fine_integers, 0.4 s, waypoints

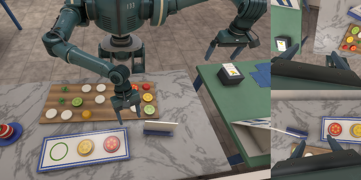R 605 35 1000, 40 15 -91, 35 -94 0, 73. L 399 448 1149, 0 0 -100, 0 -100 0, 110. Base. Camera 870 27 1585, -57 6 -82, 6 100 3
60508,3531,100013,-29418,-5303,-6538,7275,39950,44784,114889,-31414,-5,2,11000,0,0,0

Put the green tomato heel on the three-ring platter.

54033,11962,99013,-28903,-6858,-6395,7275,39939,44872,114866,-31418,-4,1,11000,-7,27,-2
